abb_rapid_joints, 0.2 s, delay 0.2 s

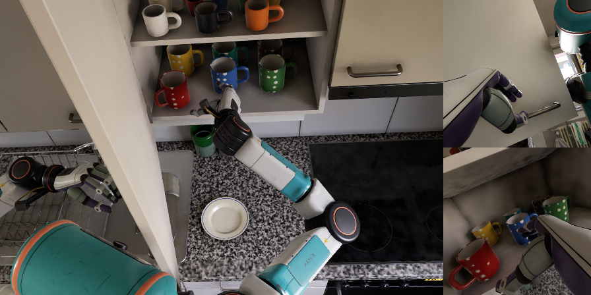R joints 67 45 -45 116 34 -72 113, 611 -125 581, 57 67 -47, 79 -61 8, 93, tips 15 -10 122, 21 103 119, 4 105 123, -13 105 119, -28 102 98. L joints 69 72 -58 128 -3 50 125, 275 80 601, -41 -76 -50, -14 60 -79, 29, tips 15 -26 122, 21 -69 123, 4 -70 123, -13 -69 119, -28 -72 108. Torso joints 665. Camera -185 -243 1362, 62 8 -78, 2 -100 -8
T_ROB_R: MoveAbsJ [67.1,45.0,-44.7,115.7,34.4,-71.9,113.2], vmax, fine, tool0;
T_ROB_R: g_MoveTo 93.1;
T_ROB_R: Set_thumb [14.9,-9.8,122.0];
T_ROB_R: Set_index [21.2,103.4,119.0];
T_ROB_R: Set_middle [4.0,105.1,122.9];
T_ROB_R: Set_ring [-12.5,105.5,119.4];
T_ROB_R: Set_little [-28.4,101.6,98.4];
T_ROB_L: MoveAbsJ [69.4,72.4,-57.6,127.7,-3.3,50.4,125.1], vmax, fine, tool0;
T_ROB_L: g_MoveTo 28.9;
T_ROB_L: Set_thumb [14.7,-25.6,121.7];
T_ROB_L: Set_index [20.7,-69.3,123.2];
T_ROB_L: Set_middle [4.0,-69.5,123.1];
T_ROB_L: Set_ring [-12.5,-69.4,119.4];
T_ROB_L: Set_little [-27.5,-71.8,107.6];
Set_torso [665.3];

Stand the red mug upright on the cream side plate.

T_ROB_R: MoveAbsJ [67.9,39.1,-46.5,112.8,30.3,-74.3,119.6], vmax, fine, tool0;
T_ROB_R: Set_thumb [14.8,-9.7,122.0];
T_ROB_R: Set_index [21.3,103.4,119.1];
T_ROB_R: Set_middle [3.9,105.1,122.9];
T_ROB_R: Set_ring [-12.6,105.3,119.5];
T_ROB_R: Set_little [-28.4,101.5,98.4];
T_ROB_L: MoveAbsJ [69.4,72.4,-57.7,127.8,-3.3,50.4,125.0], vmax, fine, tool0;
T_ROB_L: g_MoveTo 28.7;
T_ROB_L: Set_thumb [14.8,-25.6,121.7];
T_ROB_L: Set_middle [4.0,-69.6,123.3];
T_ROB_L: Set_ring [-13.2,-68.7,119.1];
T_ROB_L: Set_little [-27.4,-71.6,107.6];
